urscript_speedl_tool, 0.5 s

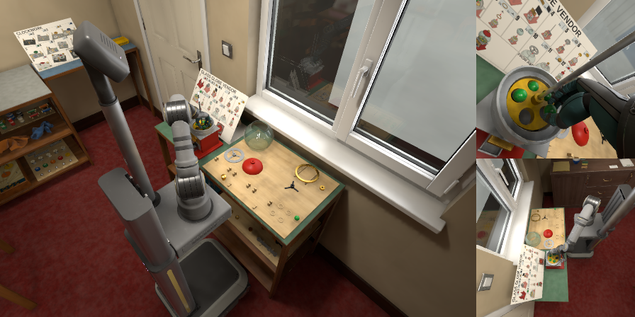R -182 947 1110, 0 100 1, 84 -1 55, 16, tips 12 23 104, 20 51 105, 5 53 106. Base. Camera 1920, 0 74 68, 100 0 0

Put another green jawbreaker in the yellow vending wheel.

speedl(in_tool([-0.001, -0.001, 0.011, 0.00, 0.00, 0.00]), a=5)
rq_move(249)
set_thumb([0.000, 0.000, 0.000])
set_index([0.000, 0.000, 0.000])
set_middle([0.000, 0.000, 0.000])
set_base([0.000, 0.000, 0.000])
